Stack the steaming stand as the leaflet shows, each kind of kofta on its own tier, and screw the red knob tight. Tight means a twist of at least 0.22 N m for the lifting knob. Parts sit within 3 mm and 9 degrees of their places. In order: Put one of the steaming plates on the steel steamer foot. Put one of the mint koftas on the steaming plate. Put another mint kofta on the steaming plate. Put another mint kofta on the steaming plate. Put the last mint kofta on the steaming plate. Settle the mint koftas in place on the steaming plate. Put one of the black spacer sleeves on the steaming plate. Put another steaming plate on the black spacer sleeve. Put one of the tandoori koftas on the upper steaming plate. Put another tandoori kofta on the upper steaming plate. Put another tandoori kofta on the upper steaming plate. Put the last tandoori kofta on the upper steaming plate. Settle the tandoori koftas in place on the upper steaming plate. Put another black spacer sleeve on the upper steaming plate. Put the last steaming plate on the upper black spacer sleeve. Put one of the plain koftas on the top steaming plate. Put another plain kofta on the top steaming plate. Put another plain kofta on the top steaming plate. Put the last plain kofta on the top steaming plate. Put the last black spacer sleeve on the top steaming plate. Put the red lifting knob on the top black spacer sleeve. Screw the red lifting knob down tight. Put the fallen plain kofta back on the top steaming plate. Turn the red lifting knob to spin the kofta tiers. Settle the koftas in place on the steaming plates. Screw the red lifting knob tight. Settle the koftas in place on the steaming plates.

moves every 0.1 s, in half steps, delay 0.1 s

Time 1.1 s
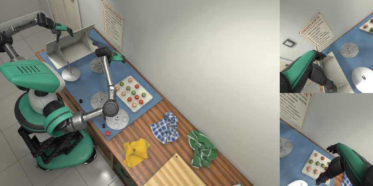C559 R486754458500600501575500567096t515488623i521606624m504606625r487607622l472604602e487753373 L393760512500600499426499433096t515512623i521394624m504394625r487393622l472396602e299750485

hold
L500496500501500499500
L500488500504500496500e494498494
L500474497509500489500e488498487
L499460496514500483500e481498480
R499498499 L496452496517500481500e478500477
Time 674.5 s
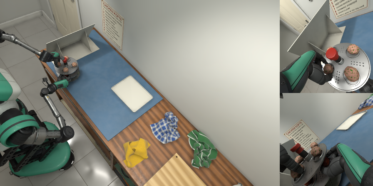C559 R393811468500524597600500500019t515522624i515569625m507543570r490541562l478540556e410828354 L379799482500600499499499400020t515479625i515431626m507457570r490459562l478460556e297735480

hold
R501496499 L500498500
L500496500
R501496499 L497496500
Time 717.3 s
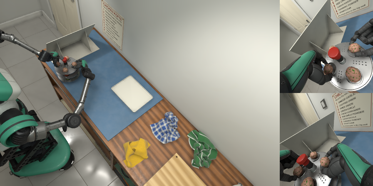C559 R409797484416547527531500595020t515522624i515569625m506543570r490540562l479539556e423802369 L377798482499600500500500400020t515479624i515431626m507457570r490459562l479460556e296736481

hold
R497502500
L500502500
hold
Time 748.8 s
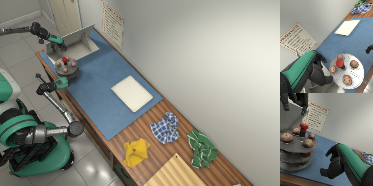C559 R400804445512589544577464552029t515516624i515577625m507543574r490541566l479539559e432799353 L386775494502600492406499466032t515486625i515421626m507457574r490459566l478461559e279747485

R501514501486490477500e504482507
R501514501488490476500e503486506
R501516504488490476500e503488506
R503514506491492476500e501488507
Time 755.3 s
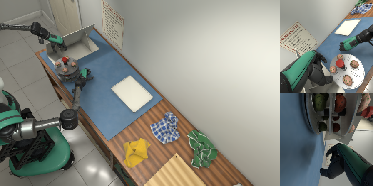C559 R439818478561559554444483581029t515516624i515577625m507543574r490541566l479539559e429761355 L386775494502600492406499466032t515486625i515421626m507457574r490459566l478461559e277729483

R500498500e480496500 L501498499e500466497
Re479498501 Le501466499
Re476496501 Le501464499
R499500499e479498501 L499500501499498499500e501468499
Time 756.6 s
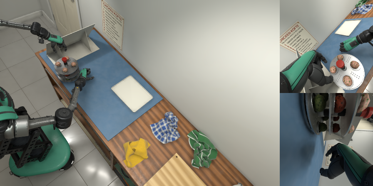C559 R438818478561558554444483581029t515516624i515577625m507543574r490541566l479539559e421760355 L386775494503600492406500466032t515486625i515421626m507457574r490459566l478461559e277717482

L493498496500494500500t500496499i500504499
L485498490499488499500i500505499m500500498r500500498l501500499
L475498482497478497500t500499500i500501500m499500501r500501500l501500500
L468498478496470498500i500498500
L462502478496464498500r500500501l500500501
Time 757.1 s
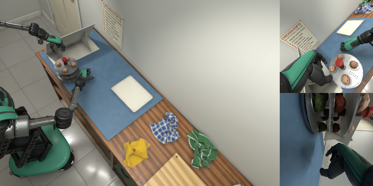C559 R439818478561559554444483581029t515516624i515577625m507543574r490541566l479539559e421760355 L383775492504600491409500458026t515482624i515425625m507457573r490460565l479461559e274717481

L462506478496462498500i500499500e466500494
L464510477494462497500e472502494
L466512479493462496500e475502494
L468518481493462496500e477512497
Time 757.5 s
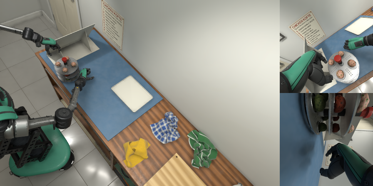C559 R439818478561558554444483581029t515516624i515577625m507543574r490541566l479539559e421760355 L376775487509599490423500437029t515484624i515423625m506457575r490460566l479461560e267717480

L469518482496462496500e482514498
L471522484496464496500e487512498
L472524485494464494500
L475528485494464494500
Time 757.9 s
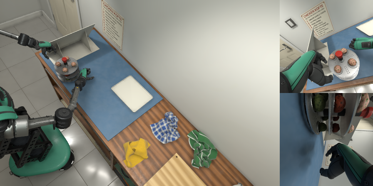C559 R438818478561558554444483581029t515516624i515577625m507543574r490541566l479539559e421760355 L370779484515598489442500419029t515484624i515423625m506457575r490460566l479461560e263720479

L475530485496462493500e497522503
L476534487496462493500
L476536490497462491500
L480538491497464491500
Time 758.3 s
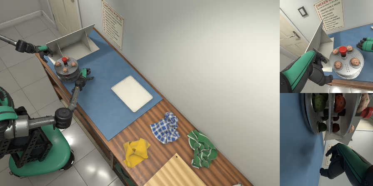C559 R438818478561558554444483581029t515516624i515577625m507543574r490541566l479539559e421760355 L365785481523597491465500406029t515484624i515423625m506457575r490460566l479461560e262723480

L480542491499464493500
L482544493499464493500
L485546493499464490500
L486548494499464490500
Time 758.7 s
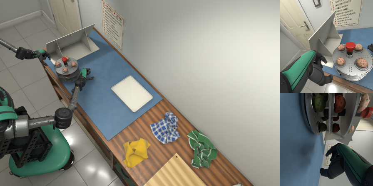C559 R438818478561558554444483581029t515516624i515577625m507543574r490541566l479539559e421760355 L361794479530595497489500401029t515484624i515423625m506457575r490460566l479461560e265726481

L486546494500466492500e532524508
L489538497500472494500e528528506
L493526498500480494500e515522505
L497514500
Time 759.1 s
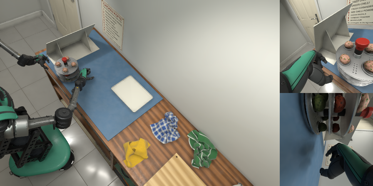C559 R438818478561558554444483581029t515516624i515577625m507543574r490541566l479539559e421760355 L359803478536593504512500401029t515484624i515423625m506457575r490460566l479461560e270730483

hold
hold
hold
hold
Le496512498
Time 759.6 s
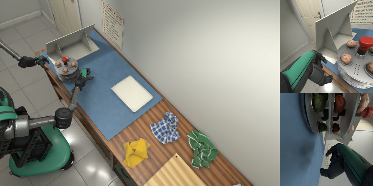C559 R438818478561558554444483581029t515516624i515577625m507543574r490541566l479539559e421760355 L358804479537593506517500401029t515484624i515423625m506457575r490460566l479461560e271732483

Le489530497
Le485540495
Le485548493
Le485542493
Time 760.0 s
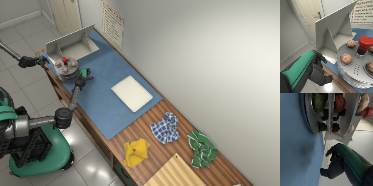C559 R438818478561558554444483581029t515516624i515577625m507543574r490541566l479539559e421760355 L358804478537593506517500401029t515484624i515423625m506457575r490460566l479461560e270736482

Le486542491
Le487542490
Le489544488
Le490542487
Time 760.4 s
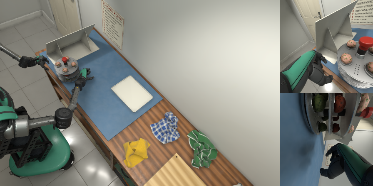C559 R438818478561558554444483581029t515516624i515577625m507543574r490541566l479539559e421760355 L358804478537593506516500401029t515484624i515423625m506457575r490460566l479461560e267745481

Le490542487
Le490542484
Le492546483
Le492546480
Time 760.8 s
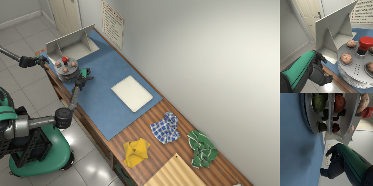C559 R438818478561558554444483581029t515516624i515577625m507543574r490541566l479539559e421760355 L358804478537593506517500401029t515484624i515423625m506457575r490460566l479461560e264753478

L500500500e493550479
Le495552474
Le496558470
Le497560465
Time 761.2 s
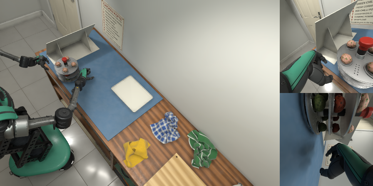C559 R438818478561559554444483581029t515516624i515577625m507543574r490541566l479539559e421760355 L358804478537593506517499401029t515484624i515423625m506457575r490460566l479461560e263763474

Le501562460
Le504566452
L501500499e505568448
Le510568441
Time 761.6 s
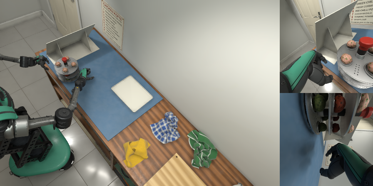C559 R438818478561558554444483581029t515516624i515577625m507543574r490541566l479539559e421760355 L358804478537593505516499401029t515484624i515423625m506457575r490460566l479461560e262776466

Le513570435
L500500500e514554445
Le508528470
hold
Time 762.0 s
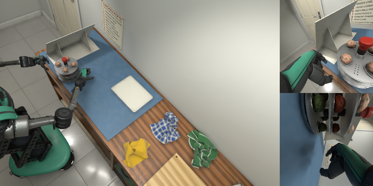C559 R438818478561558554444483581029t515516624i515577625m507543574r490541566l479539559e421760355 L358805478537593505517499401029t515484624i515423625m506457575r490460566l479461560e264788454

hold
L499502501502498493500
L499504501503498486500
L497506500503500480500
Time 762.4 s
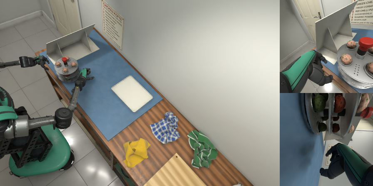C559 R438818478561558554444483581029t515516624i515577625m507543574r490541566l479539559e421760355 L358805479538592506517500401029t515484624i515423625m506457575r490460566l479461560e264789453

L496506501505500476500
L496508501506500475500
L497508503505500473500
L499508501505500473500
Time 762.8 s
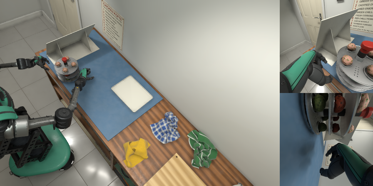C559 R438818478561558554444483581029t515516624i515577625m507543574r490541566l479539559e421760355 L358806479551585509517500402029t515484624i515423625m506457575r490460566l479461560e256788449

L499508501505500473500
L499510501505500473500
L500510503505500473500e467490477
L500510503505500473500e471492475
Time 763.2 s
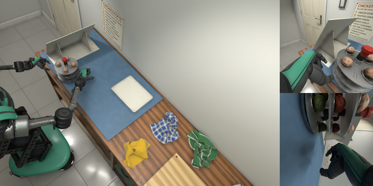C559 R438818478561558554444483581029t515516624i515577625m507543574r490541566l479539559e421760355 L359807479566574511517500401029t515484624i515423625m506457575r490460566l479461560e247786444

L501508504505498473500e477498473
L501510504505498473500
L503510503505498473500
L503510503505500473500
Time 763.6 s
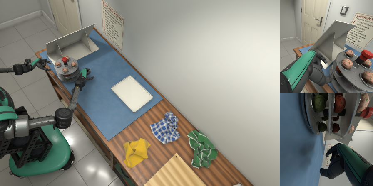C559 R438818478561558554444483581029t515516624i515577625m507543574r490541566l479539559e421760355 L359809480579560514518500402029t515484624i515423625m506457575r490460566l479461560e242786439

L504510504505500473500
L506510503505500473500
L508510503505498473500
L510510504505498473500e512524449
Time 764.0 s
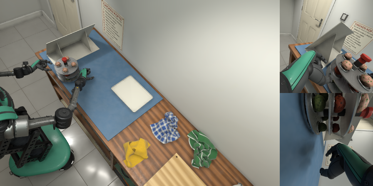C559 R438818478561558554444483581029t515516624i515577625m507543574r490541566l479539559e421760355 L361810481588545516517500402029t515484624i515423625m506457575r490460566l479461560e241788430

L510512504505500476500e519524448
L511510503505500479500e524526444
L510508502503500483500e528526443
L506504500502500490500
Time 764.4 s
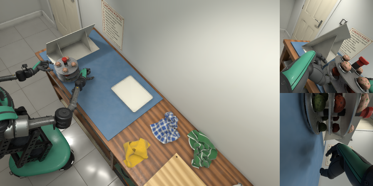C559 R438818478561558554444483581029t515516624i515577625m507543574r490541566l479539559e421760355 L363812482594529517518500402029t515484624i515423625m506457575r490460566l479461560e244793419

hold
hold
hold
hold
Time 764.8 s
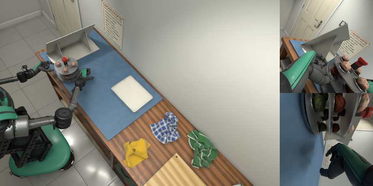C559 R438818478561558554444483581029t515516624i515577625m507543574r490541566l479539559e421760355 L364812482595525517518500402029t515484624i515423625m506457575r490460566l479461560e247795415

hold
L513500499
L524502499500500497500
L530502499
L528502501500500500500
